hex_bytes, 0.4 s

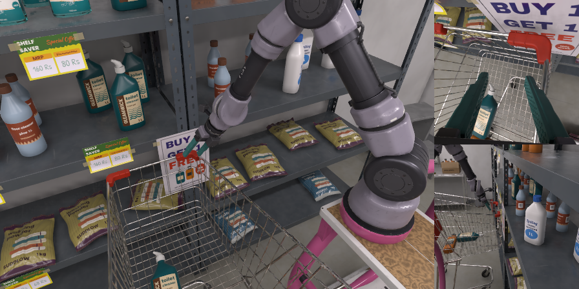R -96 674 828, -52 84 16, 76 37 53, 51. Camera 1681, -1 61 79, 100 2 0

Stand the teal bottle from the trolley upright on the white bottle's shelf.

519630B5E7E07018C95E5
